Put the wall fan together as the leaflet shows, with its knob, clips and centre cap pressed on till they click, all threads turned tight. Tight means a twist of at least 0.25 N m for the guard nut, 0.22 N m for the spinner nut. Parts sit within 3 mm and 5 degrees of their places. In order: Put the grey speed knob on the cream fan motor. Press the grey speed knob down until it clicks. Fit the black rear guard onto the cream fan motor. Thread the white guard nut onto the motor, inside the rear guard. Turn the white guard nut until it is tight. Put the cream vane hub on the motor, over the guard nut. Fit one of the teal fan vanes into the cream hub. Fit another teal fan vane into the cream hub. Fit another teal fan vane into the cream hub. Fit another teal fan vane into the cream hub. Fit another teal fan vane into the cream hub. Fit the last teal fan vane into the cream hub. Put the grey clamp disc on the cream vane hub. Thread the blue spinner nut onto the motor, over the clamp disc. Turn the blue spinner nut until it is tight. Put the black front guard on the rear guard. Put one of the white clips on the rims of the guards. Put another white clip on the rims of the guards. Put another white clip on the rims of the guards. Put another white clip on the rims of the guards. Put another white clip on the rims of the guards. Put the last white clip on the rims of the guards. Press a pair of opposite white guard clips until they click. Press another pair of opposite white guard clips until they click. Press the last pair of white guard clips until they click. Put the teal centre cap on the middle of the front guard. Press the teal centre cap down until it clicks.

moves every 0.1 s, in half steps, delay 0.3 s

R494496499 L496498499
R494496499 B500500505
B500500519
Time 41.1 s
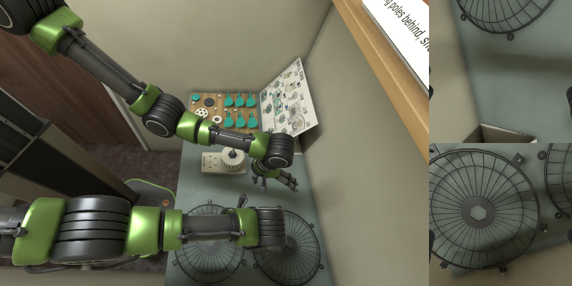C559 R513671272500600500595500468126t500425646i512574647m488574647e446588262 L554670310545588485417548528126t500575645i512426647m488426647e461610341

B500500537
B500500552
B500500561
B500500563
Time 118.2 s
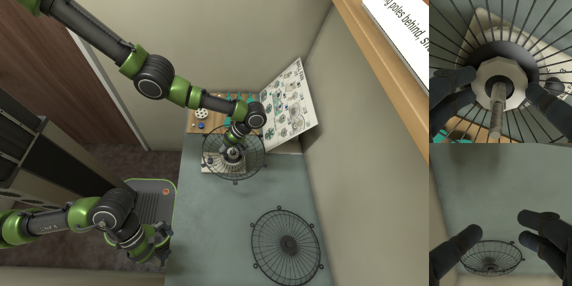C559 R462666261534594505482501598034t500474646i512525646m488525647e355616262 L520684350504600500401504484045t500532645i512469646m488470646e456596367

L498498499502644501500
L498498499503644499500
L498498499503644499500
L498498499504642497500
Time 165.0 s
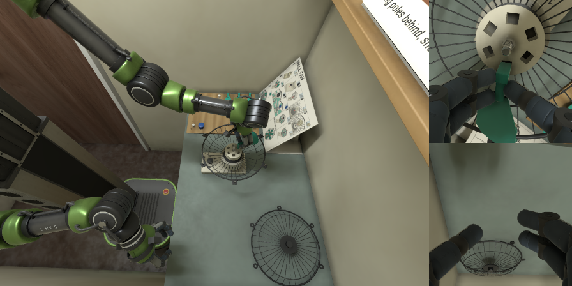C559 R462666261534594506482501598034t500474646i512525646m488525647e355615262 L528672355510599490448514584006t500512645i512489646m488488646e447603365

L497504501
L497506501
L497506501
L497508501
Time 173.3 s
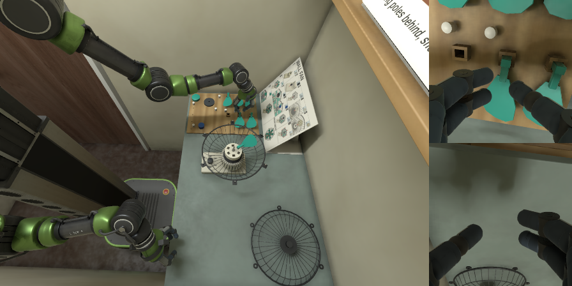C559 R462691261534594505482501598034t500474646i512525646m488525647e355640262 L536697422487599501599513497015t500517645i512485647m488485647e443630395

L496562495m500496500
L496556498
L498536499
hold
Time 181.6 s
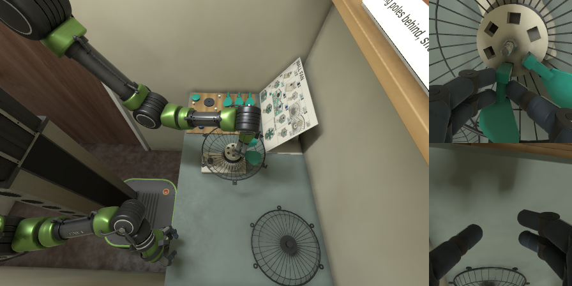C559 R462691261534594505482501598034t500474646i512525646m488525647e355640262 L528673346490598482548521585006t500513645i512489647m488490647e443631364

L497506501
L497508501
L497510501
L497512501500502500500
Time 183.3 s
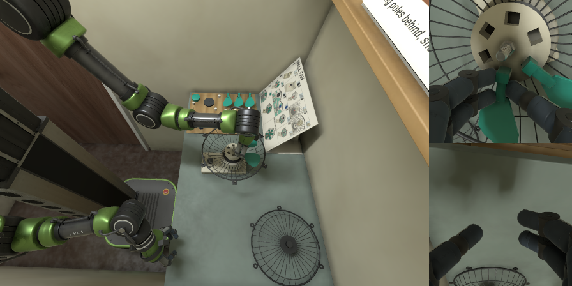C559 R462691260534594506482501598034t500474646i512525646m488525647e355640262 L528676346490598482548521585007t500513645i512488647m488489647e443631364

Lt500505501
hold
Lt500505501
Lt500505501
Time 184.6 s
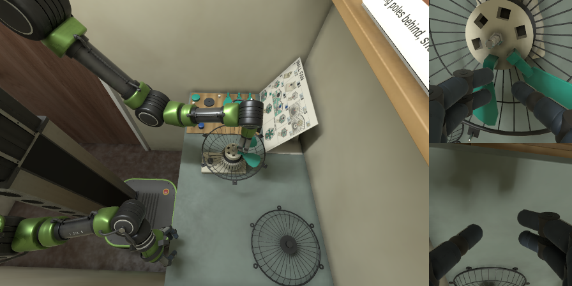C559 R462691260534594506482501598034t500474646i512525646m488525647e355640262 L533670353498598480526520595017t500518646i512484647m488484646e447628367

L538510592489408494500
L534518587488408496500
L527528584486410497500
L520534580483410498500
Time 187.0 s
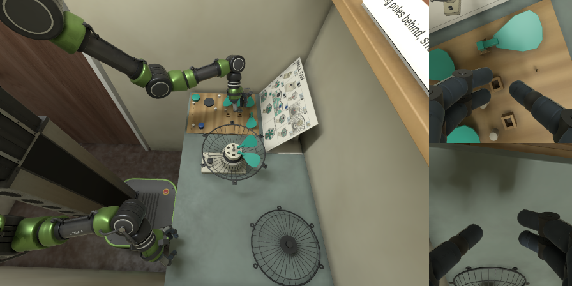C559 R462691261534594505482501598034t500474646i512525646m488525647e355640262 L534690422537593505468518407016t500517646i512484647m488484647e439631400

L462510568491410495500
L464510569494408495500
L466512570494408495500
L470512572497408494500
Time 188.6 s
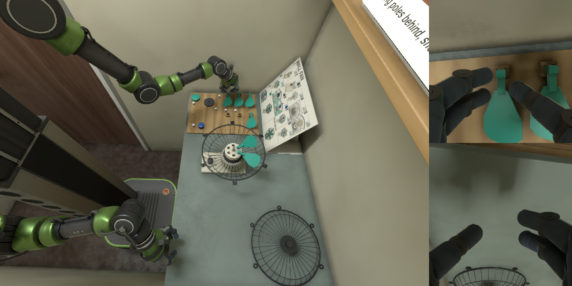C559 R462691261534594505482501598034t500474646i512525646m488525647e355640262 L520698460502593536598506481016t500517646i512484647m488484647e428637399

L496518498503504499500t500504500i500496500m500496500
L495542497505510498500
L493558496505512498500
L495558497
L496542498
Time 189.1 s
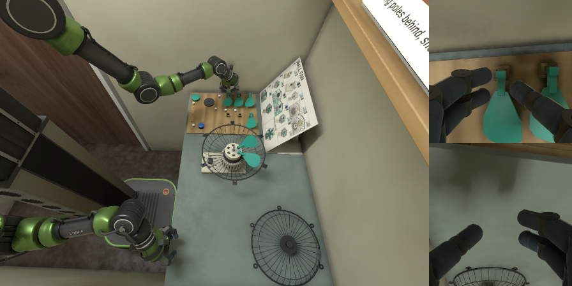C559 R462691261534594505482501598034t500474646i512525646m488525647e355640262 L520699460502593537598506480021t500520646i512482647m488482647e427637399

hold
hold
hold
hold
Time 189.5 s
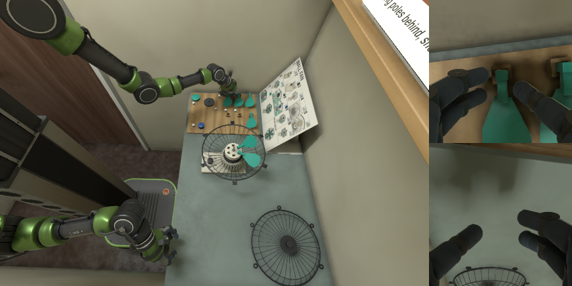C559 R462691261534594505482501598034t500474646i512525646m488525647e355641262 L520708460504592539597506476024t500521646i512480647m488480647e428637399

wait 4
Lt500495500i500505500m500506500
hold
Lt500495500i500505500m500506500
Lt500495500i500506500m500506500
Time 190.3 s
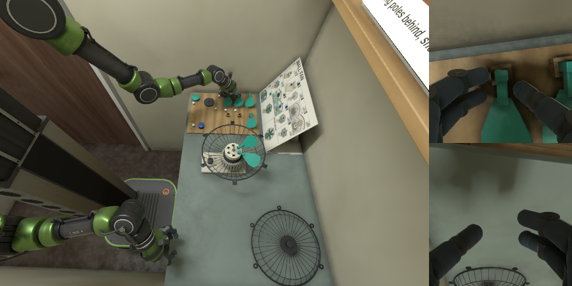C559 R462691261534594505482501598034t500474646i512525646m488525647e355641262 L520708460504592539597506476022t500520646i512481647m488481647e428637399

Lt500495500i500505500m500506500
Lt500497500i500506500m500506500
Lt500497499i500503499m500503499
Lt500493496i500505497m500505497
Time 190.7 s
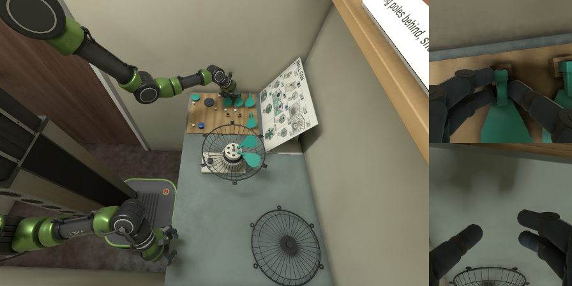C559 R462691261534594505482501598034t500474646i512525646m488525647e355640262 L520708460504592539597506476010t500515646i512487647m488488647e428637399

Lt500489495i500508496m500508496
Lt500489495m500508496
L498488495500502500500i500508497
L497466485500504500500
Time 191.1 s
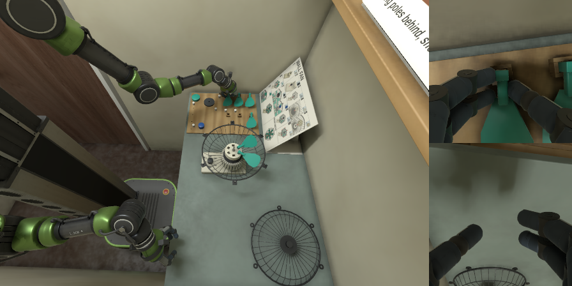C559 R462691261534594505482501598034t500474646i512525646m488525647e355641262 L520709460504592539597506476008t500514645i512488647m488489647e428637399

L494446463500508500500
L489434429500516500500
L487432399500522500500
L485434380500528500500
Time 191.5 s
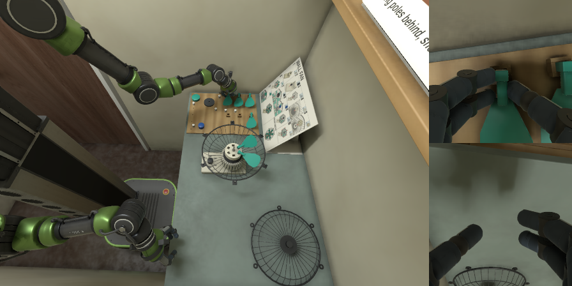C559 R462691261534594505482501598034t500474646i512525646m488525647e355640262 L520705458505592539596506474008t500513645i512488646m488489647e426638398

L485436373500530500500
L484436370499532502500
L482438369499532502500
L483438367497532501500
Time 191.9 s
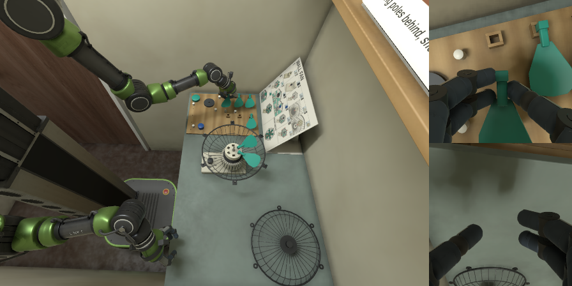C559 R462691261534594505482501598034t500474646i512525646m488525647e355641262 L518694441511592538592505461007t500513645i512488647m488489646e418643390

L483438367497534501500
L482436369497534501500
L482436369497536501500
L479436370496534503500
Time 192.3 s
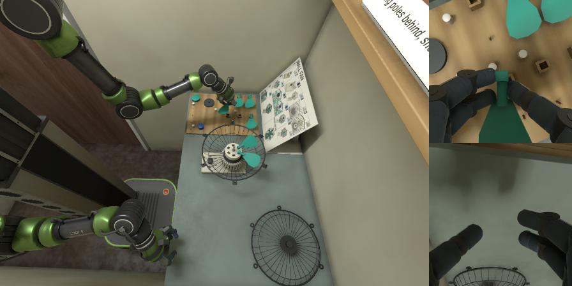C559 R462691261534594505482501598034t500474646i512525646m488525647e355641262 L516685420517592535583506445007t500513645i512488647m488489646e410645384

L482438369496534503500
L481444366497532501500
L485452364497532501500
L487462360499532502500
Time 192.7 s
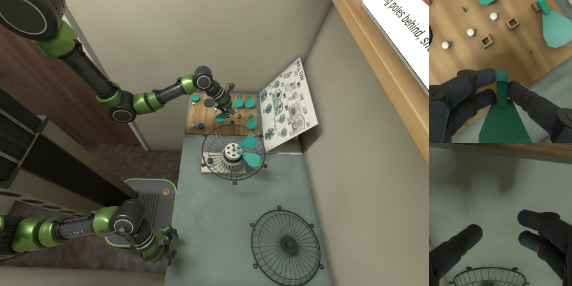C559 R462691261534594505482501598034t500474646i512525646m488525647e355641262 L513674399522593530572506430007t500513645i512488647m488489646e406646380

L489474359499532502500
L493484357497532501500
L495494358497532501500
L497500357497532501500
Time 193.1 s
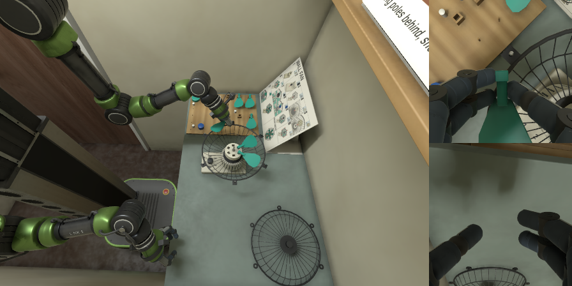C559 R462691261534594505482501598034t500474646i512525646m488525647e355641262 L511668377527593526558506419007t500513645i512488647m488489646e405646378

L498508368497528501500
L498520400497522501500
L497528436497514501500
L498524470
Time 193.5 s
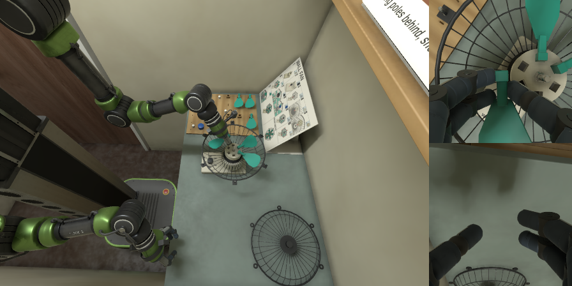C559 R462691261534594505482501598034t500474646i512525646m488525647e355641263 L511668354530593520543506410007t500513645i512488647m488489646e408646375

hold
hold
hold
hold
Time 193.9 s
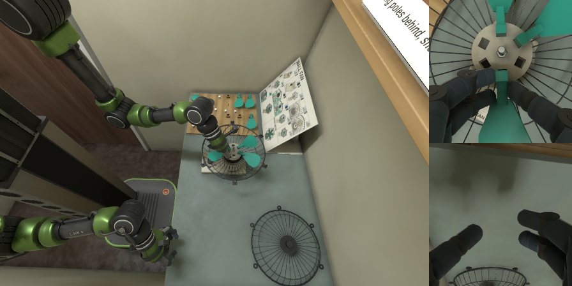C559 R462691260534594506482501598034t500474646i512525646m488525647e355641262 L511671346531593518538505408007t500513645i512488647m488489646e408646373

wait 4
L499500502501500498500
L499506502501498494500
L497510501502498488500
L496512500502498488500
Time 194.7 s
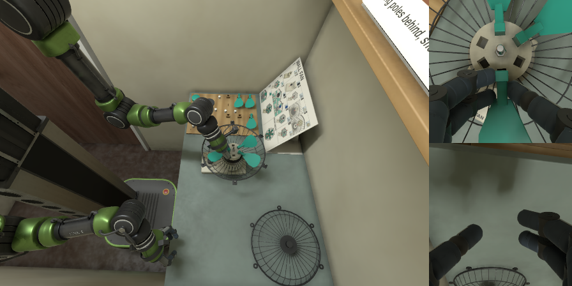C559 R462691261534594505482501598034t500474646i512525646m488525647e355641262 L511672346531593517538505408007t500513645i512488647m488489646e408646374

L496508500
L497504501
L497504501
L497504501t500491497i500509497m500508497
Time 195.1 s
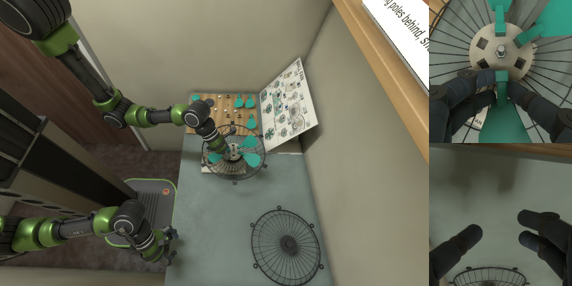C559 R462691261534594505482501598034t500474646i512525646m488525647e355641262 L511673346536591519539504408007t500513645i512488647m488489646e404646374

L497504501
L497506501
L497508501
L497510501
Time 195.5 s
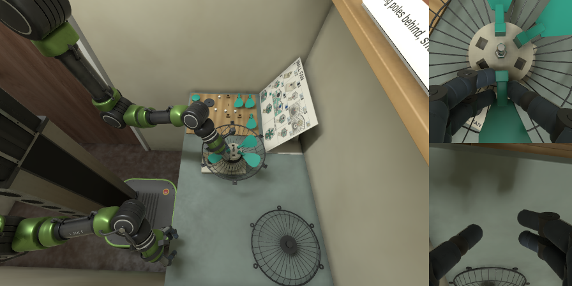C559 R462691261534594505482501598034t500474646i512525646m488525647e355641263 L511674346536591519539503408007t500513645i512489647m488489646e404646374

L498510499500498500500
L500508500
L500506500
hold
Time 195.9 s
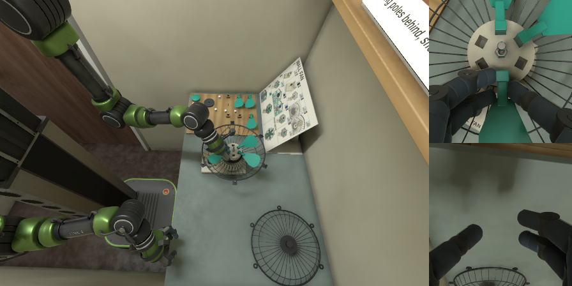C559 R462691261534594505482501598034t500474646i512525646m488525647e355641263 L511676346536591519539503408007t500513645i512489647m488489646e403646375

L497502501
hold
hold
hold
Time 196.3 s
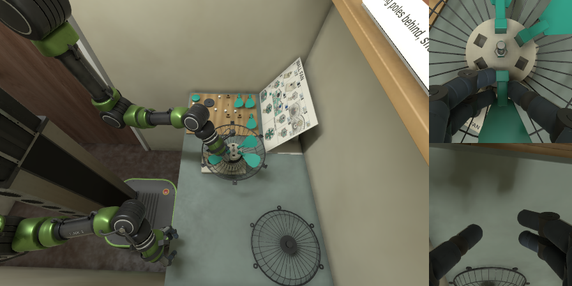C559 R462691261534594505482501598034t500474646i512525646m488525647e355641263 L511677346536591519540504408007t500513645i512489647m488489646e403646374

Lt500496499i500504499m500504499
Lt500501500i500499500m500499500
Lt500502500i500498500m500498500
Lt500503500i500497500m500497500
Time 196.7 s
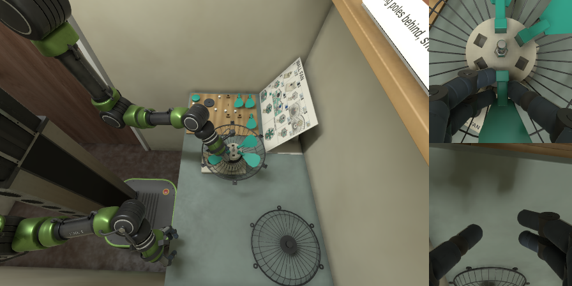C559 R462691261534594505482501598034t500474646i512525646m488525647e355641263 L511677346536591519540504408008t500514645i512488647m488489647e403646375

hold
hold
Lt500499500i500498500m500498500
Lt500499500
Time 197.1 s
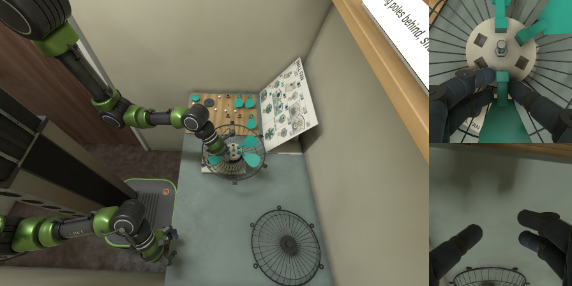C559 R462691261534594505482501598034t500474646i512525646m488525647e355641263 L511677346536591519540503408014t500517645i512486647m488486647e403646375

L498496499t500500499
Lt500501500
L497480505500498500500
L495460513499494502500
L498446535499484506500
L501448559496472512500
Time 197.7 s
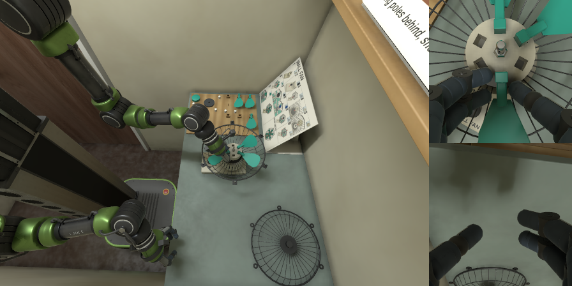C559 R462691261534594505482501598034t500474646i512525646m488525647e355641263 L511676346536591519540504408016t500517645i512484647m488484647e404646374

L512458581494460515500
L527470595494454517500
L544482602494452517500
L561492604494452515500
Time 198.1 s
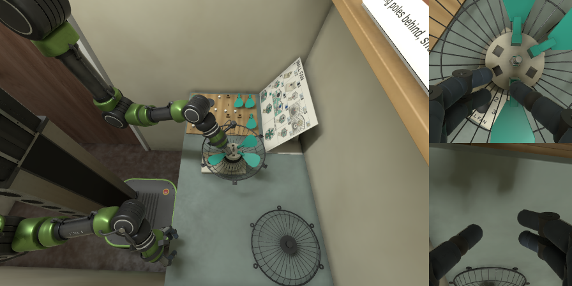C559 R462691260534594506482501598034t500474646i512525646m488525647e355641263 L511669353529593522551504414016t500517645i512484647m488484647e407646374

L575502604493452514500
L585512602492452512500
L586524599490452511500
L582536594490452511500
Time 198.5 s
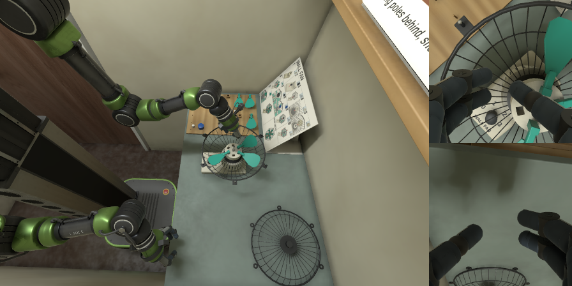C559 R462691261534594506482501598034t500474646i512525646m488525647e355641263 L520667370514596524571507430016t500517645i512484647m488484647e419643376

L571550589490452511500
L560560580488452510500
L547568569486452509500
L539572560485452508500
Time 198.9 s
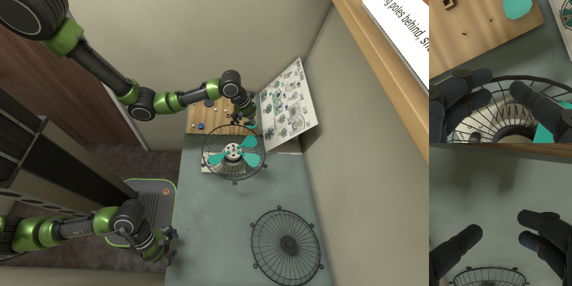C559 R462691261534594505482501598034t500474646i512525646m488525647e355640262 L533672385501598520587509451016t500517645i512484647m488484647e434637379

L533576549486454506500
L529578540484454505500
L526574529487458504500
L523566521487466503500
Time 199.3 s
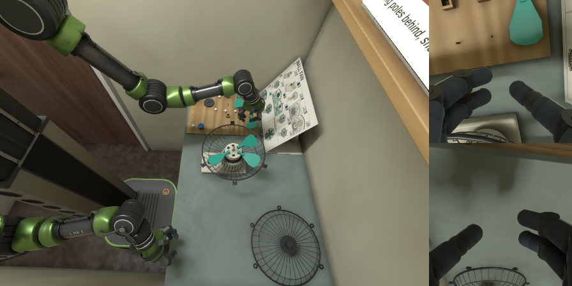C559 R462691261534594505482501598034t500474646i512525646m488525647e355640262 L541684395491599511596511475016t500517645i512484647m488484647e443632384

L516548513491476500500
L508528506
L502510501498494499500
L498502499
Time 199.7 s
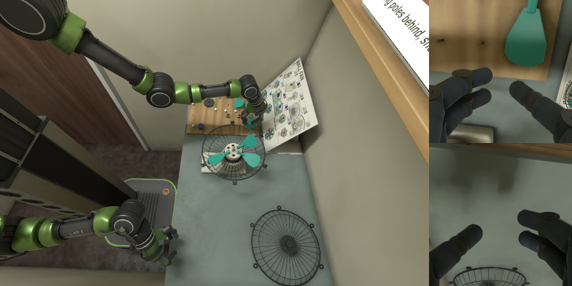C559 R462691261534594505482501598034t500474646i512525646m488525647e355640262 L545695399487599501599513494016t500517645i512484647m488484647e449627386

hold
hold
B500502500
B503510500
B507525500
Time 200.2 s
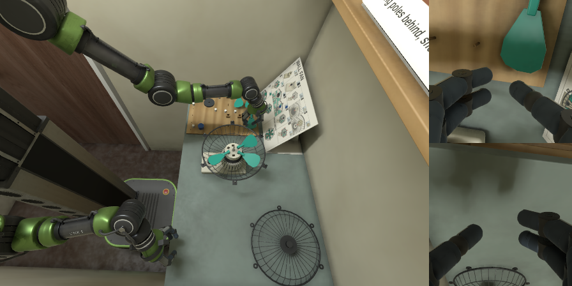C559 R462691261534594505482501598034t500474646i512525646m488525647e355640262 L545697399488599500599512497016t500517645i512484647m488484647e450627387

B510538500
B511544500
B510541501
B508530501
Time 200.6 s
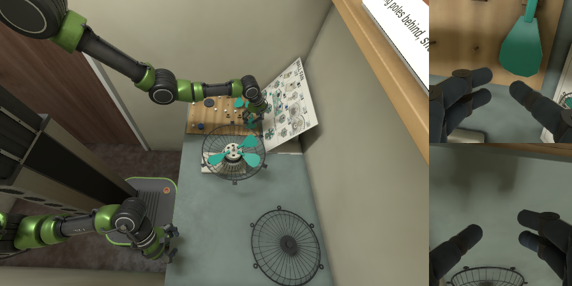C559 R464691266534594506482500598034t500474646i512525646m488525647e358641272 L547696404488599501599512497016t500517645i512484647m488484647e453626396

B504513500
hold
hold
R497500494
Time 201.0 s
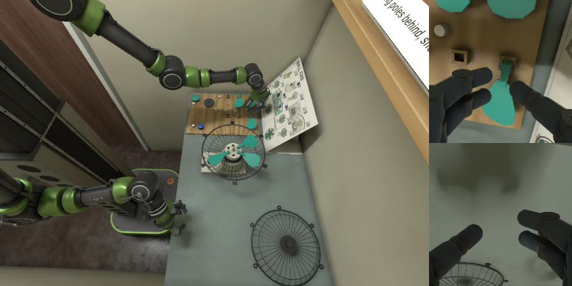C559 R469690285534594505482502598034t500474646i512525646m488525647e361640285 L552698424487599499599513497016t500517645i512484647m488484647e456627409

hold
hold
hold
hold
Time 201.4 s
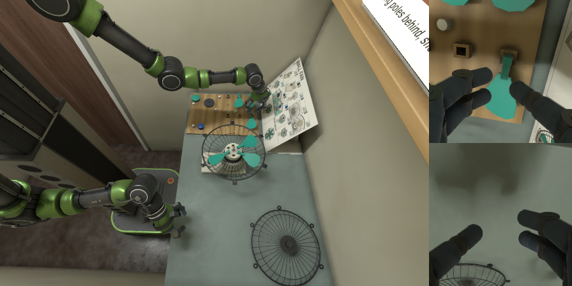C559 R468691281534594506482500598034t500474646i512525646m488525647e361640284 L551696419488599501599512497016t500517645i512484647m488484647e456627408

hold
hold
hold
hold
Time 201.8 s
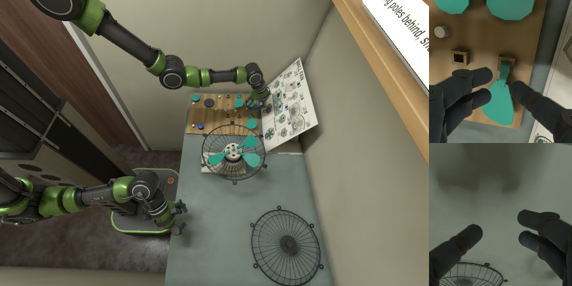C559 R469691283534594505482501598034t500474646i512525646m488525647e361640284 L552697422488599500599512497016t500517645i512484647m488484647e456627409

hold
L497514496503508499500t500504500i500496500m500496500
L496528491505514498500
L494542490505514498500
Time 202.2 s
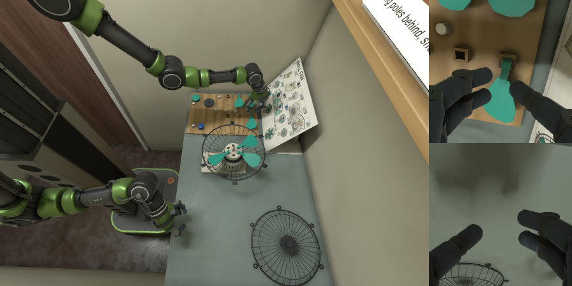C559 R469691282534594506482501598034t500474646i512525646m488525647e361640284 L551697421488599500599512497016t500517645i512484647m488484647e456627408

L497548494505510498500
L497546496
L498536499
L498522499
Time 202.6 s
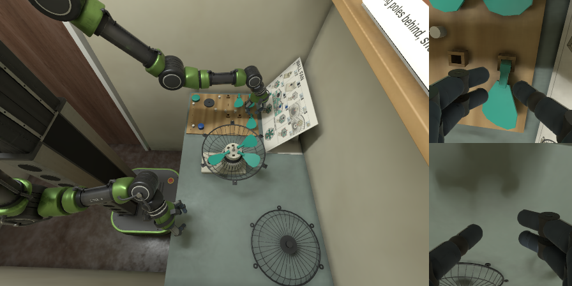C559 R469691282534594505482501598034t500474646i512525646m488525647e361640284 L551701420488599503599512491024t500521645i512480647m488481647e456626408

hold
hold
hold
hold
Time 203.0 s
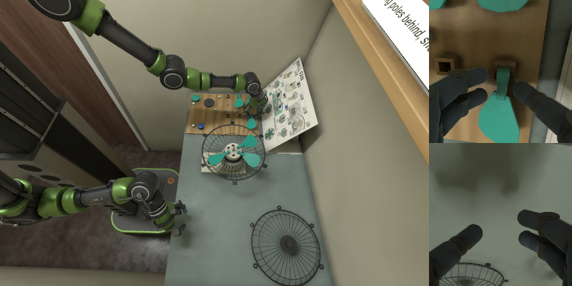C559 R469691282534594505482501598034t500474646i512525646m488525647e361640284 L551707420489599505599512490024t500521645i512480647m488480647e458625408

hold
Lt500496500i500505500m500505500
Lt500495500i500506500m500506500
Lt500495500i500506500m500506500
Lt500495500i500506500m500506500
Lt500495500i500506500m500506500
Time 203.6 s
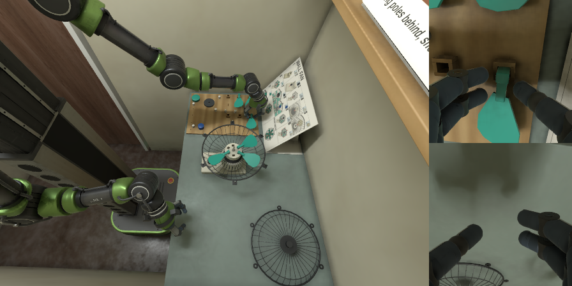C559 R469691282534594505482501598034t500474646i512525646m488525647e361640284 L551707420489599505599512490020t500519645i512482647m488482647e458625408

Lt500495500i500506500m500506500
Lt500499500i500502499m500502499
Lt500496498i500504498m500504498
Lt500492496i500507496m500507496
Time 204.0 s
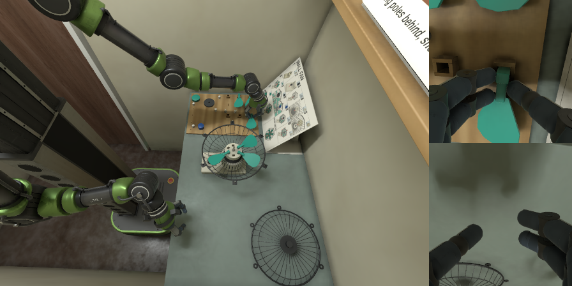C559 R469691282534594505482501598034t500474646i512525646m488525647e361640284 L551707420489599505599512490008t500514646i512488648m488489648e458625408

Lt500489495i500509496m500509496
hold
hold
hold
Lm500508497
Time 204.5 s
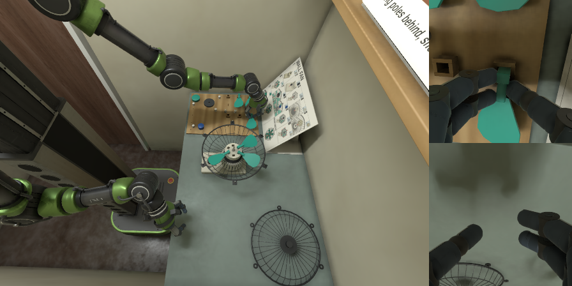C559 R469691282534594505482501598034t500474646i512525646m488525647e361640284 L551707420489599504599512490006t500513645i512489647m488490646e458625408

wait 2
L498494499500502500500
L498474499500508500500
L500452496501520498500
L500442491500544496500
L501444485502568492500
L499454479502586492500
L502458479505594491500
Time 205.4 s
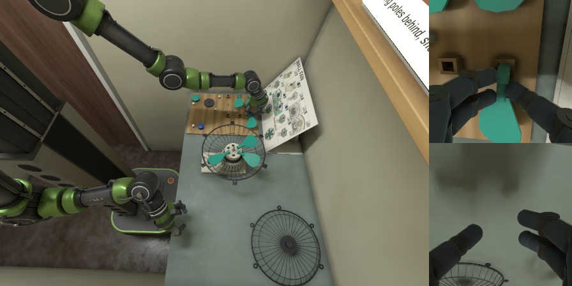C559 R469691282534594505482501598034t500474646i512525646m488525647e361640284 L551702419490599506597511480006t500513645i512489647m488490646e456627408

L503462477505596491500
L502466479506596492500
L502468479506596492500
L504468479508596493500
